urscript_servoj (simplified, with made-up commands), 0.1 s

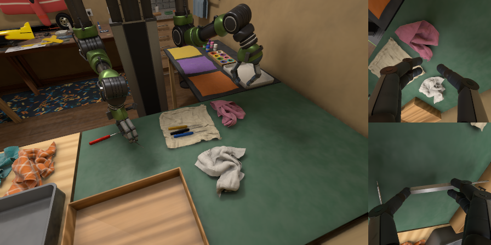R joints -13 -4 95 -11 -109 -14, 442 -161 56, 34 5 -94, 83 44 33, 76, tips 0 -47 145, 12 50 147, -12 44 147. L joints 17 -2 120 -15 -80 -159, 466 364 222, 0 0 -100, 77 64 0, 28, tips 0 23 145, 12 -22 146, -12 -22 147. Torso joints 737. Base. Camera 985 -63 600, -69 21 -70, 32 95 -4
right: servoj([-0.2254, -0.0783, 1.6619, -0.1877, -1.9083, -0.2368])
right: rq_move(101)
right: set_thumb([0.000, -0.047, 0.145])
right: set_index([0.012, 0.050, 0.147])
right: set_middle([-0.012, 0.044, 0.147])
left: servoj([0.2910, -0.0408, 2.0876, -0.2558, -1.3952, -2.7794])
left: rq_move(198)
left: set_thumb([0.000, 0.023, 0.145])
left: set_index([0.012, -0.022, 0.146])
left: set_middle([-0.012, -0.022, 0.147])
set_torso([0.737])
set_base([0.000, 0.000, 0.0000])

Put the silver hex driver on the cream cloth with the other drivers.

right: servoj([-0.2218, -0.0600, 1.6468, -0.0373, -1.9030, -0.0528])
right: rq_move(131)
right: set_thumb([0.000, -0.036, 0.145])
right: set_index([0.012, 0.040, 0.147])
right: set_middle([-0.012, 0.035, 0.146])
left: rq_move(197)
left: set_index([0.012, -0.023, 0.146])
set_base([0.000, 0.000, 0.0002])
